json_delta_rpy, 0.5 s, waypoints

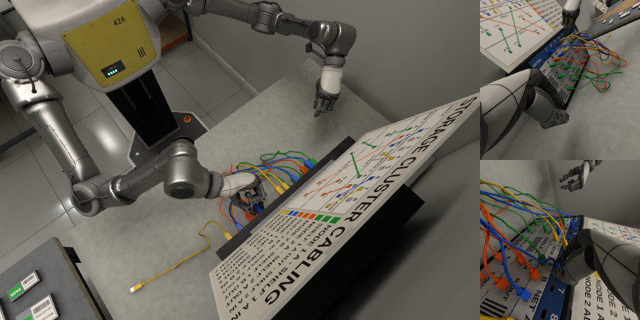R 750 17 267, 71 0 -71, 0 100 0, 0, tips 17 39 134, 17 62 136, 7 48 71, -11 45 62. L 621 420 192, 13 -21 -97, -66 71 -25, 14, tips 15 -29 134, 17 -71 136, 7 -47 80, -11 -43 71. Base. Camera 828 -102 941, -29 24 -93, 65 76 -1

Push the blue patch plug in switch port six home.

{"right": {"position": {"x": 8.6, "y": -0.3, "z": 0.4}, "rotation": {"roll": -0.1, "pitch": -0.1, "yaw": -0.1}, "thumb": {"thumb_x": 3.9, "thumb_y": 33.4, "thumb_z": -15.8}, "index": {"index_x": 6.8, "index_y": -33.8, "index_z": -17.9}, "middle": {"middle_x": 0.0, "middle_y": 1.1, "middle_z": -3.3}, "ring": {"ring_x": 0.0, "ring_y": 1.5, "ring_z": -2.0}}, "left": {"position": {"x": -0.1, "y": -0.1, "z": 0.1}, "rotation": {"roll": 0.1, "pitch": 0.0, "yaw": 0.0}, "thumb": {"thumb_x": 0.2, "thumb_y": -0.6, "thumb_z": 0.0}, "index": {"index_x": -0.2, "index_y": 0.1, "index_z": 0.0}, "middle": {"middle_x": -0.1, "middle_y": 0.1, "middle_z": 0.0}, "ring": {"ring_x": 0.0, "ring_y": -0.6, "ring_z": -0.4}}, "base": {"forward": -0.3, "left": -0.1, "turn_left": 0.0}}
